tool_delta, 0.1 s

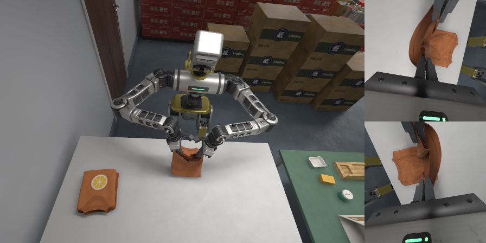R 74 886 498, 28 95 -9, -9 -7 -99, 3. L 177 887 482, -31 95 -4, 9 7 99, 4. Base. Camera 1892, 8 78 62, 100 -10 0

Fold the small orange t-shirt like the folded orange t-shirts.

R500501500500500500497 L500499500500500500498
